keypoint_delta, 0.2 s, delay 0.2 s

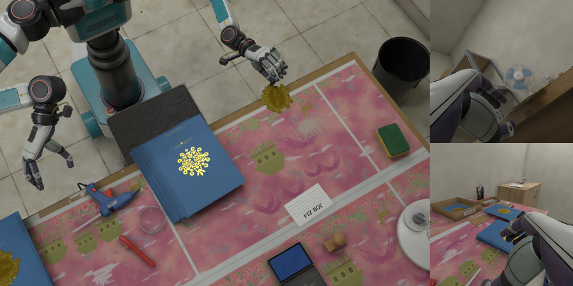R -418 1175 413, 34 78 -53, -69 -17 -70, 78, tips 14 1 122, 21 94 122, 4 94 123, -13 94 119, -28 94 102. L 192 1359 809, 60 38 -70, -25 93 28, 30, tips 15 -25 122, 21 -70 123, 4 -70 123, -13 -70 119, -28 -73 108. Camera 1365, 0 92 39, 100 0 0

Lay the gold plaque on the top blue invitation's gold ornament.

R500500500497499497503501503t500500500i500500500m500500500r500500500l500500500 L484509478504489494495478492t500500500i500500500m500500500l500500500
